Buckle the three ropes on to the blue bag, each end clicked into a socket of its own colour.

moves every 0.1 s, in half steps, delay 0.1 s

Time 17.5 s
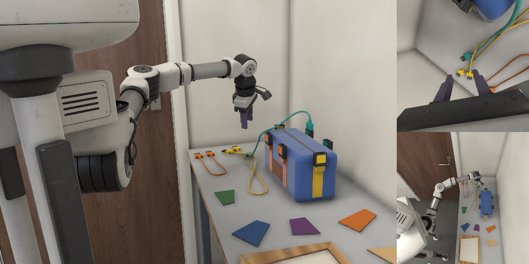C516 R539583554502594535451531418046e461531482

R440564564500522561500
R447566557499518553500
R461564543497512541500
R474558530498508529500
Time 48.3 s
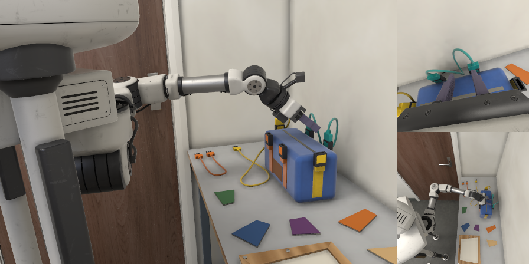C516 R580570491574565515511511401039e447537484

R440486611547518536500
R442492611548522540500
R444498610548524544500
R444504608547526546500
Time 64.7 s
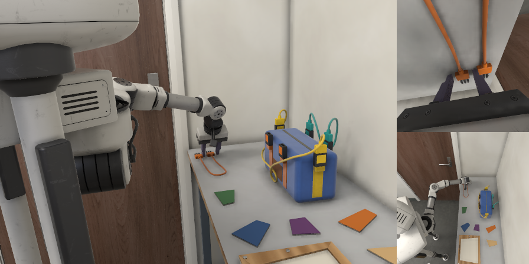C516 R504614565490588546403500477040e443539484

R500500500500500500467
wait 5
R501488496
R505472491500498498500
R515454478501494490500
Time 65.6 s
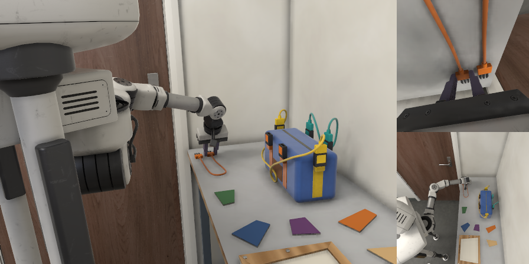C516 R504614565490588546403500477029e443538484

R526442464499488478500
R538434449497478460500
R544432440493468446500
R548434435488462437500
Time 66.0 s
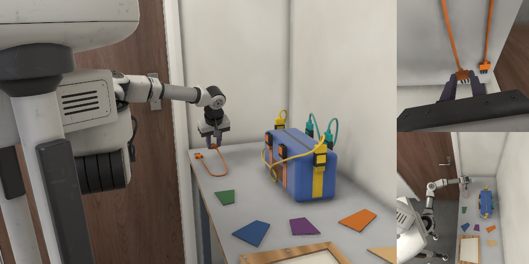C516 R509603558499589545406515469029e437532481

R550438435483460434500
R550442435477460432500
R552444433473460433500
R552446435467460432500
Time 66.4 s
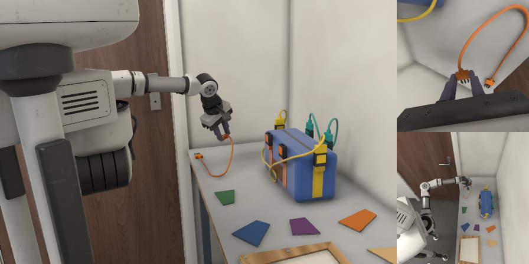C516 R520590545528587540433548443029e425531478

R550446435461462435500
R550446433457466435500
R551446431453468438500
R553448428450472442500
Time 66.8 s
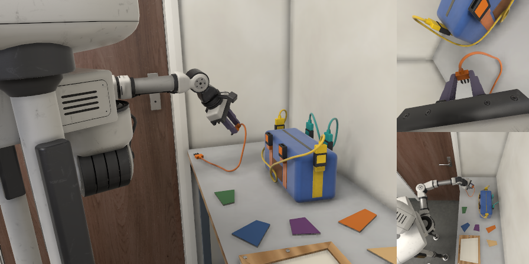C516 R530579532557576531476552418029e415536475

R555448428446476447500
R553454428449480452500
R551460431452484458500
R548470439462490469500
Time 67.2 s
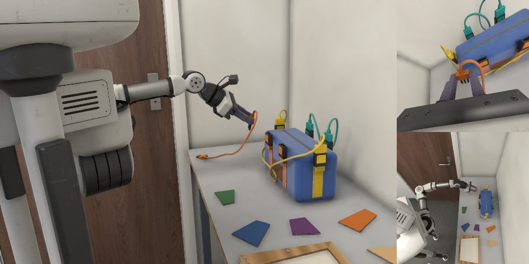C516 R541569518579558520508523403029e411544474

R544482450473494477500
R532498467486498488500
R520508481
R509508495
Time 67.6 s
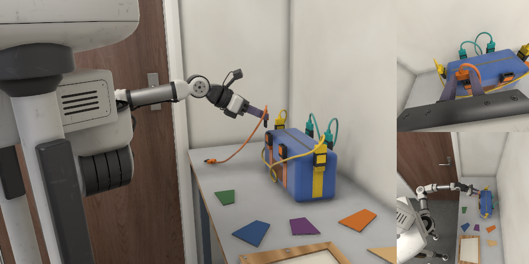C516 R550565507587547513515501401029e412548476

R504504497500500500500
hold
R500500500
hold
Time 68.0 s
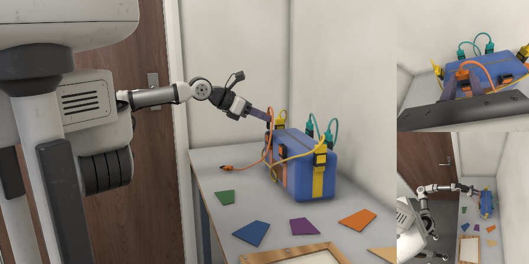C516 R551566506587547513515500401029e413548476

hold
hold
hold
hold
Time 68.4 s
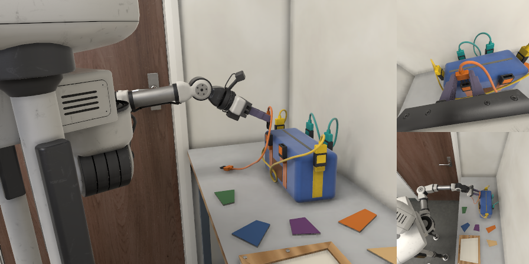C516 R551566506587547513515500401029e413548476

hold
hold
hold
hold
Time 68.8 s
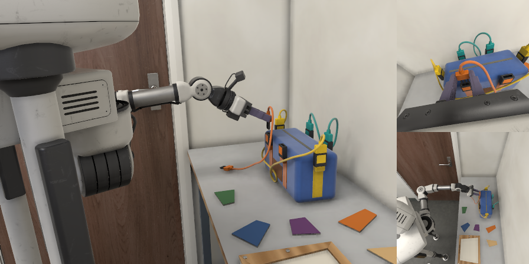C516 R551566506587547513515500401029e413548476

hold
hold
hold
R500510502498500500500
